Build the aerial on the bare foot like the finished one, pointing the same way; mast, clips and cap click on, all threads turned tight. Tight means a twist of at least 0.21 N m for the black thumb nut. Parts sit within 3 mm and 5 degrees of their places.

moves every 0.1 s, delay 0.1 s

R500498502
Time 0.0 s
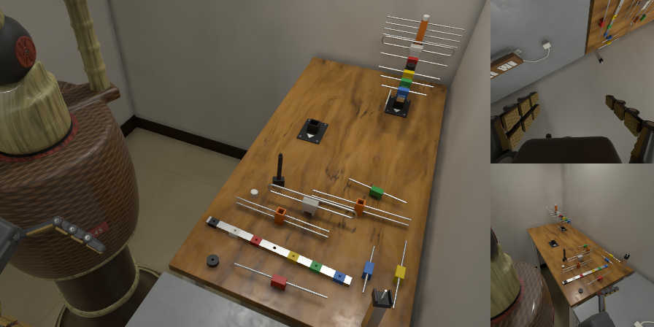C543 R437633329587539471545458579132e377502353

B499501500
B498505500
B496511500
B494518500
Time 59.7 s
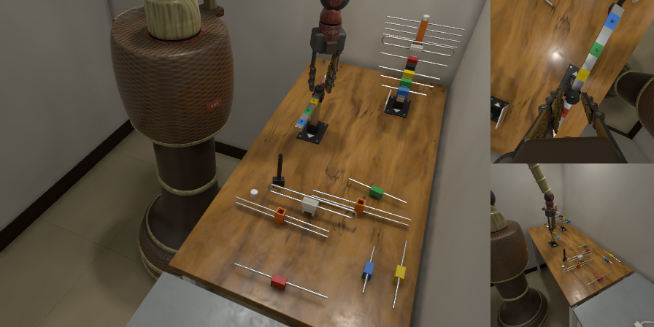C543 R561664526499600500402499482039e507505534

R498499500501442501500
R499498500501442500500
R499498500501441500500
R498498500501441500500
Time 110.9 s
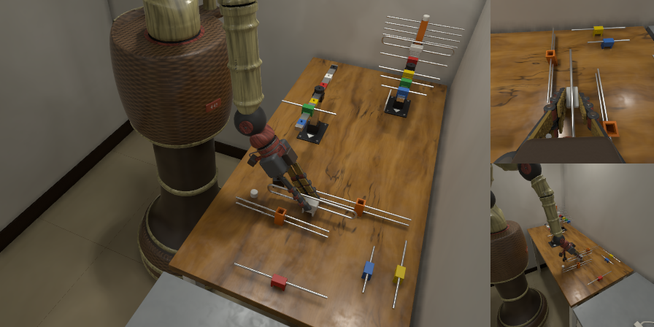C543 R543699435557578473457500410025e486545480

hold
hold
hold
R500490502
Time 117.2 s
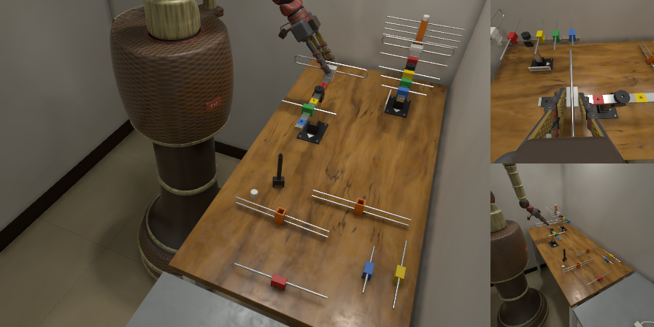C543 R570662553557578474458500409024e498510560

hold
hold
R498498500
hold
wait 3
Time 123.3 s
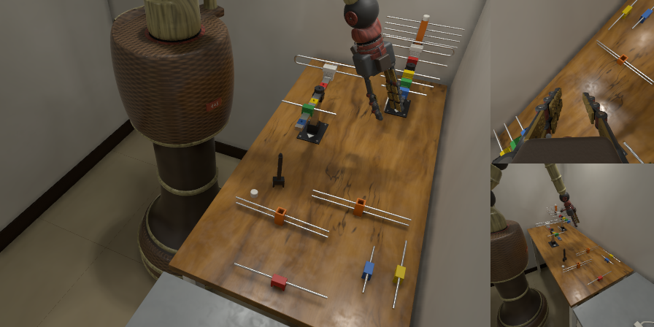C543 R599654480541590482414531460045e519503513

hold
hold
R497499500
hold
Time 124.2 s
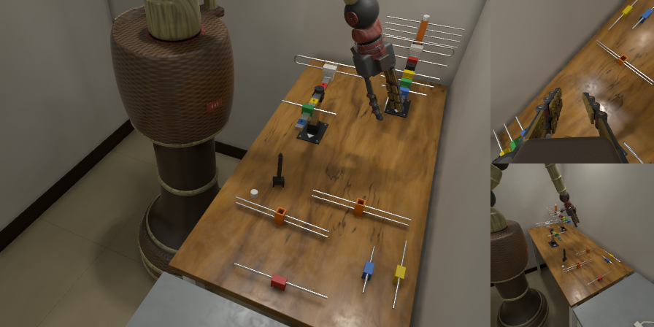C543 R599654480541590482414531460045e519503513

R497510478503505502500
R497511475504505502500
R495512473504506503500
R496514467504507504500
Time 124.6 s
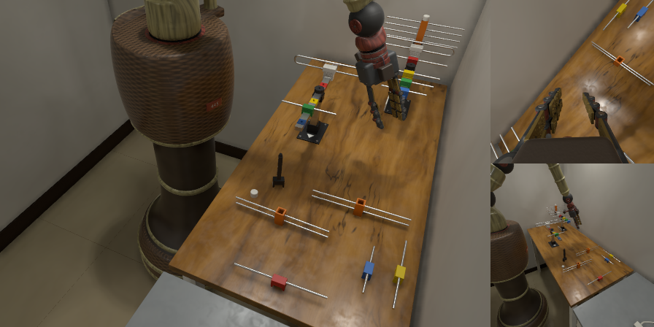C543 R599658472537591484411530466045e522506507

R495520456504510507500
R496525446503512509500
R496527439500514512500
R496528438496515514500
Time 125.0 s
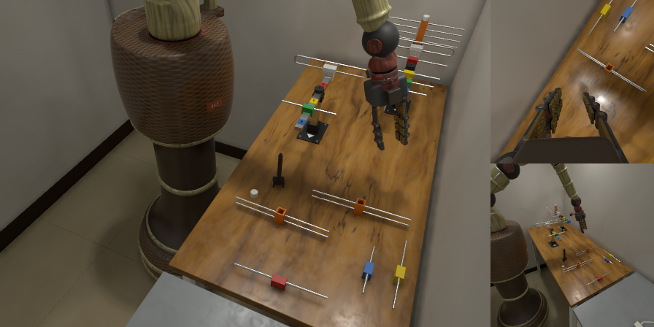C543 R598666456527595485405524479045e526515497

R497527438491516514500
R496526439487516514500
R496525441483516513500
R497524442479515511500
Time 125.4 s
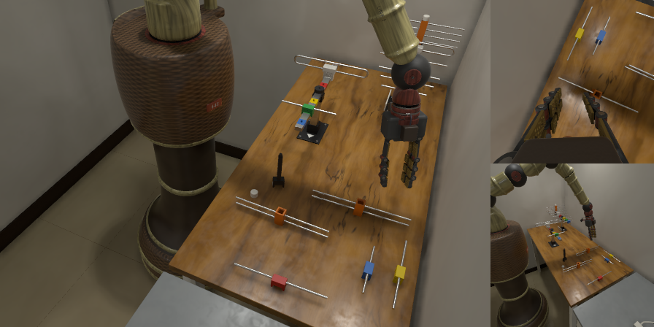C543 R598677434507597476400506496045e533534488

R498523444476515507500
R499522447476514504500
R499519453478512502500
R498516462482509500500
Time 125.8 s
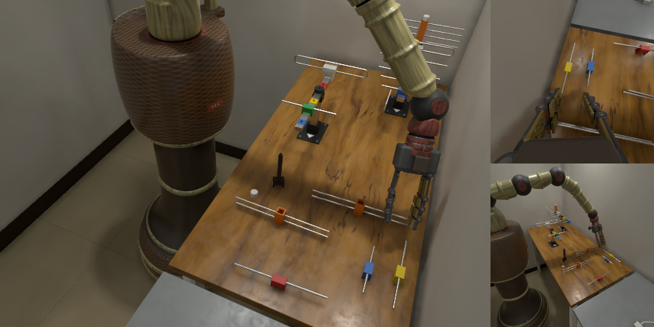C543 R597687410486587452402494518045e540559485

R498511474486506499500
R498505485491503499500
R500501495
R500498500
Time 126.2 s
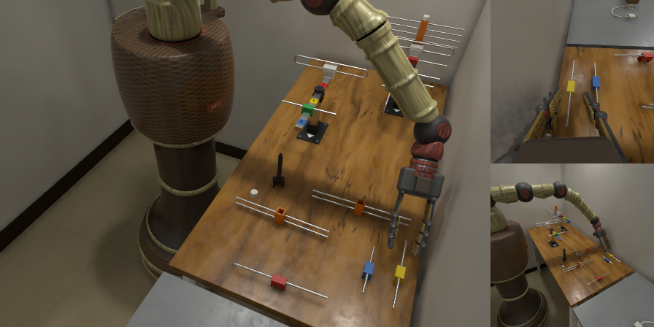C543 R597693396478574437405499531045e541576483

hold
hold
hold
hold
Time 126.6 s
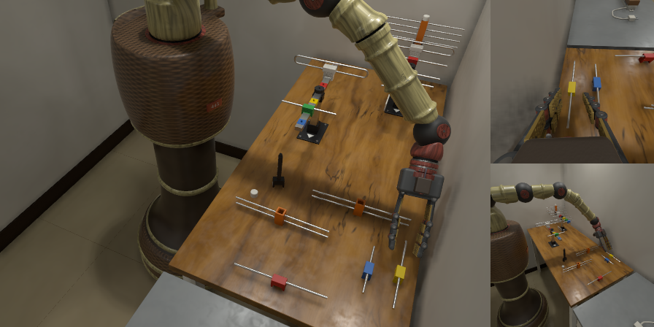C543 R597694395479573435405500531045e542576483

hold
R499498502
hold
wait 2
R496502496
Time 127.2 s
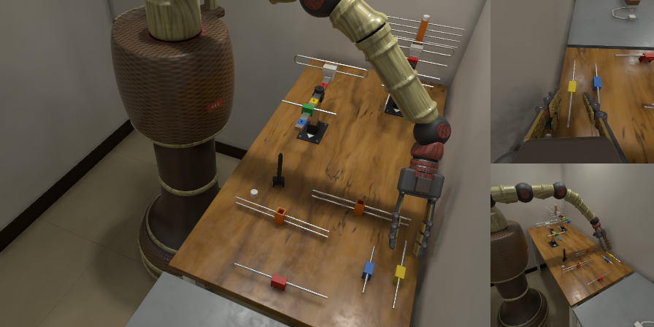C543 R597694395479573435405500531045e542576484

R494507491
R492514485
R492516483500500500491
R492515485
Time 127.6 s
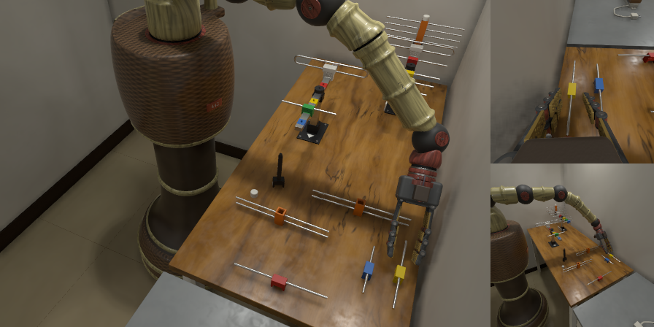C543 R596698391478573435405500531045e541581482

R494511489
R497504495
hold
hold
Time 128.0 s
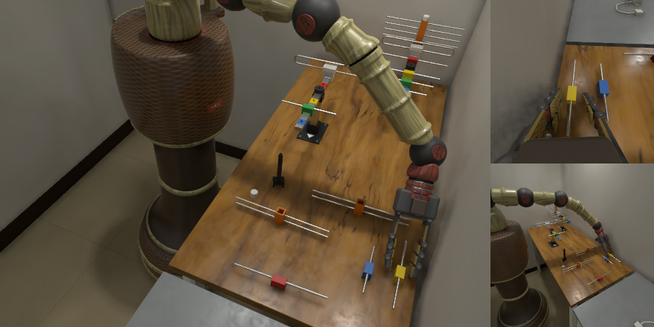C543 R594703387478573436405500532040e539589480

R497497501500500499472
hold
hold
hold
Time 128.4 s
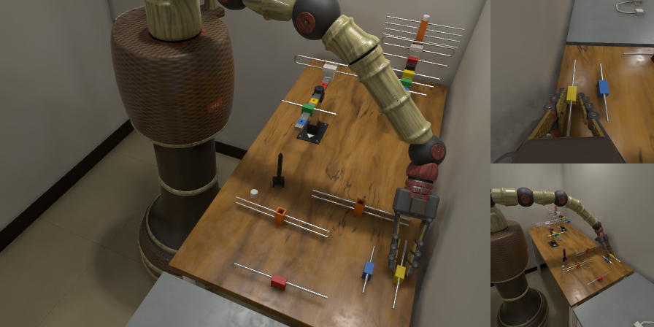C543 R594703387479573436405500531026e539588480

R498498501
hold
hold
hold
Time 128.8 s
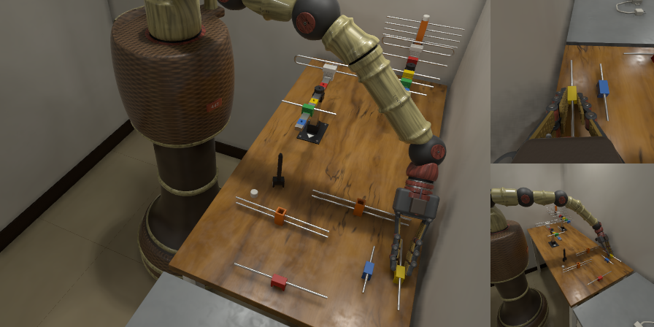C543 R594703387479573436405500532019e539588480

hold
hold
R498490501
R498480501
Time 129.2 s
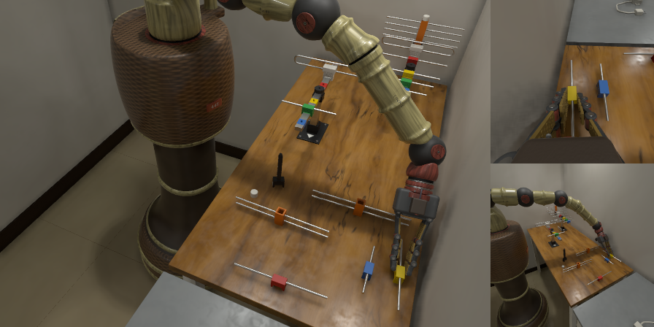C543 R594703387479573436405500532019e539588480

R499462500503497498500
R498450501508495496500
R498436500512492493500
R497431502515491492500
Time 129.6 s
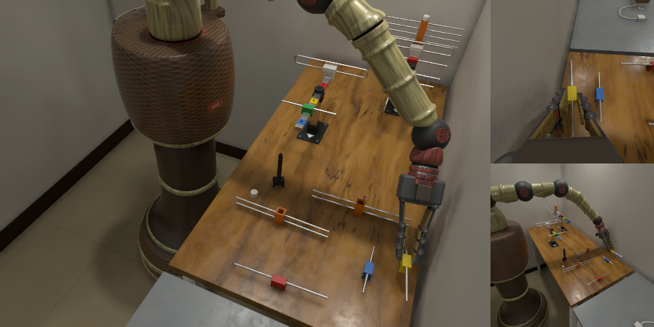C543 R595688387485578439404502526019e538572478

R498434509515490491500
R499442519514489492500
R498454533513487493500
R498463545512484493500
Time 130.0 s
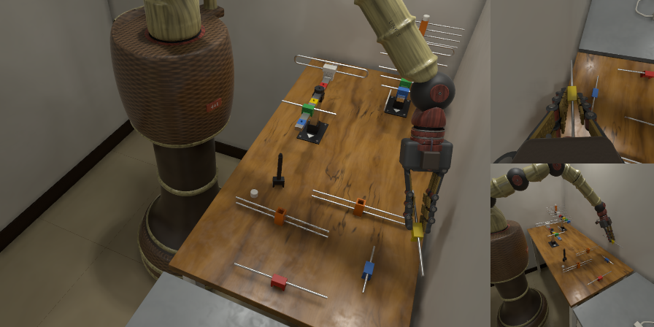C543 R595664392502588453401509513019e529541477

R496475558512482492500
R496483567511480492500
R495491572509479495500
R494494573506478497500
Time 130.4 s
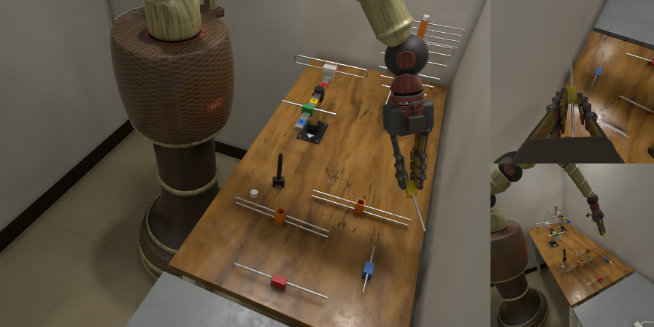C543 R593655416521593469402519490019e520519484

R492497572503479499500
R489498568500480499500
R490498550498486499500
R492498529498491499500
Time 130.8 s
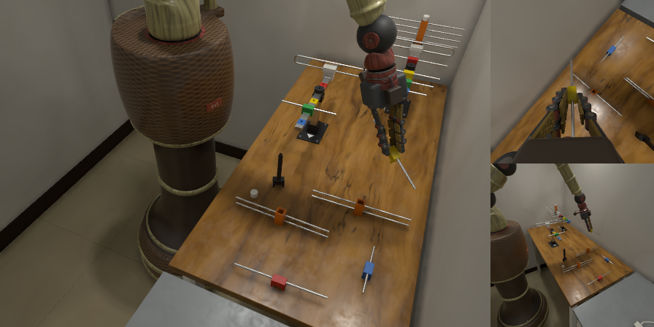C543 R590654443530593478409521463019e516508494

R495499515498495499500
R495500512498496499500
R495498513498496498500
R495497515498496498500
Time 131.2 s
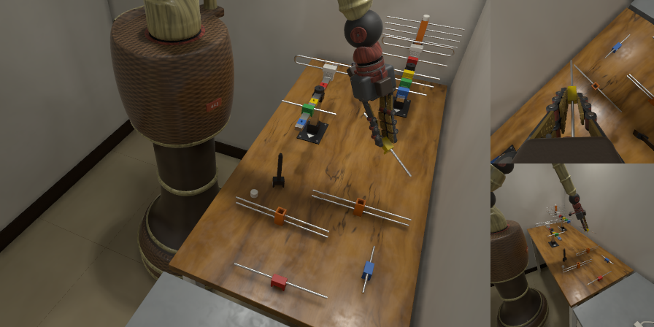C543 R588655450533592477413521456019e515504498

R495498516499496498500
R495499515498496498500
R495498513498496499500
R495498514497496499500
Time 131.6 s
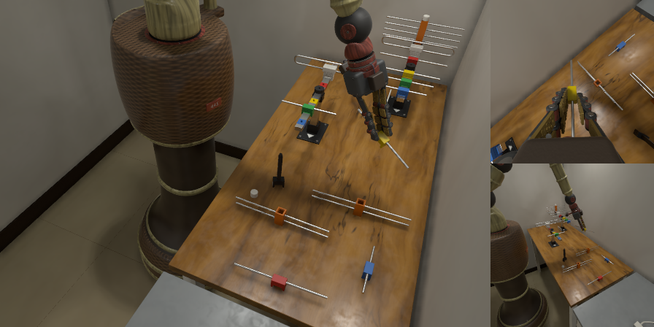C543 R587654455537590477416522451019e514502500

R489498528494493496500
R479499548490487492500
R470498562487483489500
R465498566487482489500
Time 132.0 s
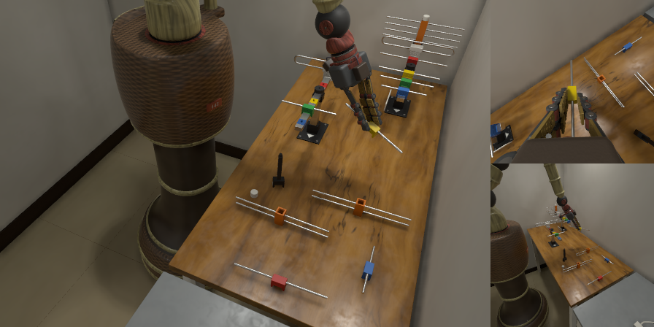C543 R583654465544586474422522441019e513499505

R463500564489483492500
R461501561490483494500
R460502559491484498500
R459502558490485502500
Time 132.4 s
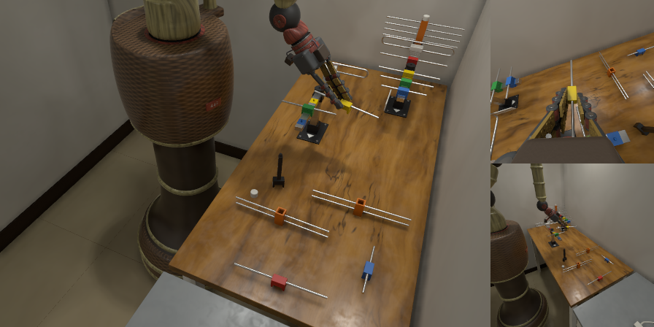C543 R566654493561574473443517420019e514499515

R462504553489487504500
R468508546488490504500
R477512531492494503500
R487515517
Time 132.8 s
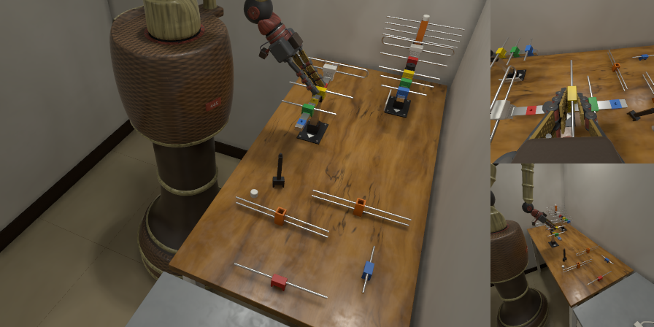C543 R553656511562573472455504411019e519502529

R495510505
Re487505504
R498499500500500500500
hold
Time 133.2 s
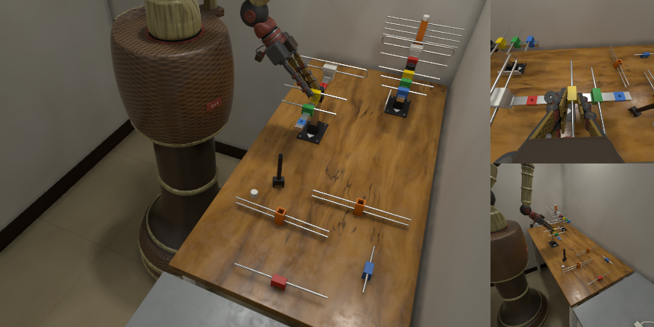C543 R550661516562573471457500410019e524508534

Re487500503
hold
hold
hold
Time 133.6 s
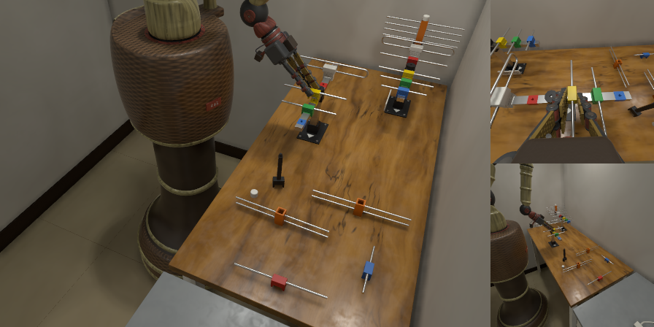C543 R550661516562573471457500410019e522508535

hold
hold
R499498500
R499498499
Re493501500
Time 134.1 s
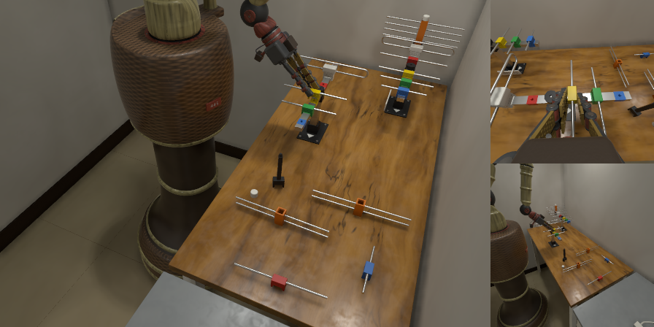C543 R550661516562573471457500410019e522507534

hold
hold
hold
R499499501
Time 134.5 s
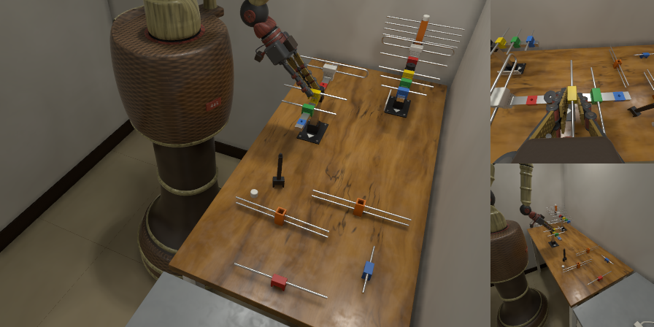C543 R550661515562573471457500410019e521507534

R499501501501499500500
R499503500501498499500
R499504499
R499505500
